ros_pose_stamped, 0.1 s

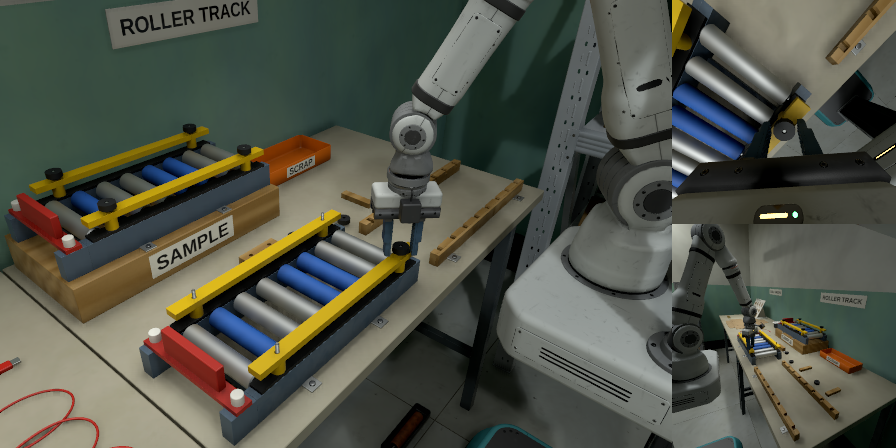R 362 189 103, 0 0 -100, -69 -73 0, 37. Base. Camera -51 850 622, 55 -65 -52, -75 -66 2
pose: {position: {x: 0.3616, y: 0.1893, z: 0.1033}, orientation: {x: -0.929, y: 0.369, z: -0.001, w: 0.001}}
gripper: {position: 0.0369}
base: {forward: 0.0000, left: 0.0000, turn_left: 0.000}

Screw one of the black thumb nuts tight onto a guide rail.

pose: {position: {x: 0.3619, y: 0.1884, z: 0.1041}, orientation: {x: -0.992, y: 0.124, z: -0.001, w: 0.001}}
base: {forward: 0.0001, left: -0.0001, turn_left: 0.001}
